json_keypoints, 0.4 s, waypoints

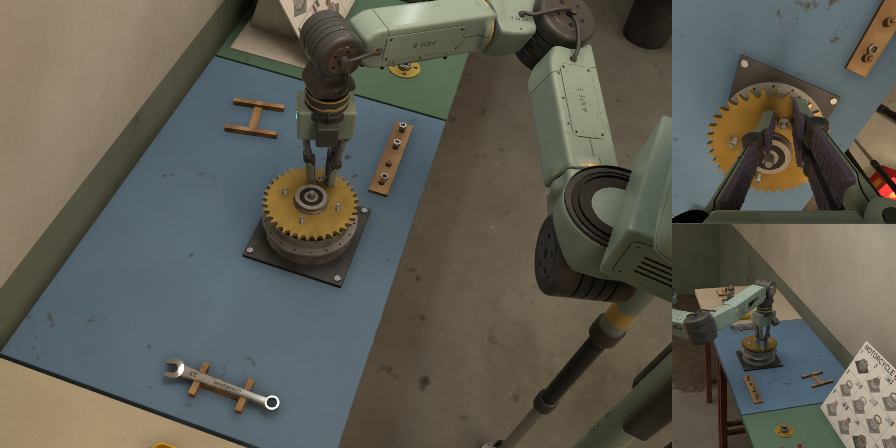R 637 -44 106, 0 0 -100, -85 -52 0, 18. Base. Camera 337 621 903, 23 -57 -79, -89 -46 8
{"arm": {"points": [638.0, -44.2, 226.5, 653.8, -34.2, 106.4, 621.1, -54.2, 106.5]}, "base": [0.0, 0.0, 0.000]}

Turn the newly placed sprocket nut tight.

{"arm": {"points": [639.4, -43.5, 226.5, 649.0, -32.5, 106.5, 629.4, -54.0, 106.5]}, "base": [0.2, 0.1, 0.000]}
